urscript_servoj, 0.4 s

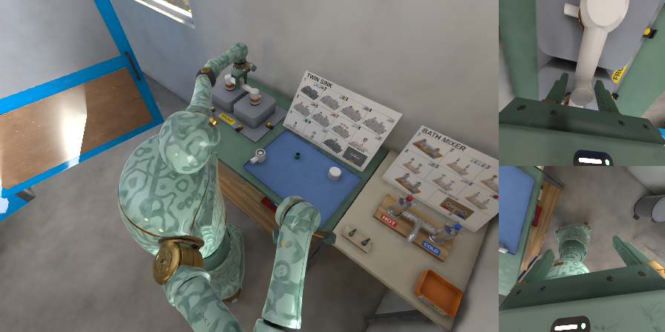R joints 129 48 -89 120 -103 124 -148, 366 -189 381, 0 0 -100, 0 -100 0, 110. L joints 102 96 -99 42 126 -104 -63, 216 805 178, 0 0 -100, -67 -74 0, 50. Torso joints 309. Base. Camera 275 -380 1067, -2 56 -83, 100 -1 -3
servoj([2.2483, 0.8406, -1.5459, 2.1023, -1.8025, 2.1706, -2.5870]) # right
rq_move(0) # right
servoj([1.7747, 1.6733, -1.7200, 0.7363, 2.2030, -1.8169, -1.1072]) # left
rq_move(139) # left
set_torso([0.309])
set_base([0.000, 0.000, 0.0000])

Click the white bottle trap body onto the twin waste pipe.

servoj([1.8227, 1.6725, -1.5339, 0.7452, 2.1280, -2.0306, -0.9935]) # left
rq_move(132) # left
set_base([0.000, 0.000, 0.0003])
